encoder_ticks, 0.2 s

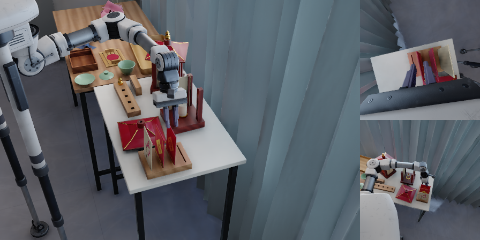R joints 7 96 88 98 77 72 11, 489 -501 192, -19 -30 -94, -90 43 5, 20. Torso joints 628. Camera -260 -1274 1090, 55 54 -63, 71 -71 1
2127,3140,3044,3162,2927,2866,2172,20,628

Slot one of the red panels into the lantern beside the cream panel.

2124,3137,3047,3163,2930,2863,2175,20,628
